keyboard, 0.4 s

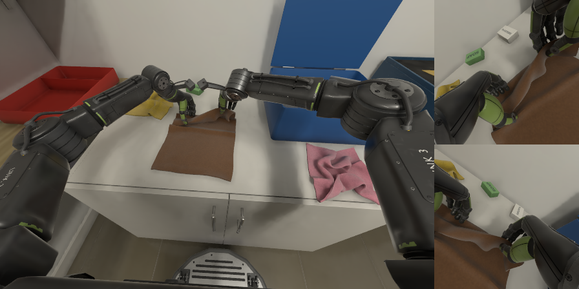R 21 411 542, -13 99 9, 0 -9 100, 2, tips 18 42 122, 23 58 125, 4 58 126, -13 52 121, -27 54 109. L -118 444 539, 12 98 -16, -29 -12 -95, 51, tips 15 -14 125, 21 -80 125, 4 -80 125, -12 -80 122, -28 -82 110. Base. Head 3 49. Camera 484, 0 75 66, 100 0 0

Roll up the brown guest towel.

R> x2
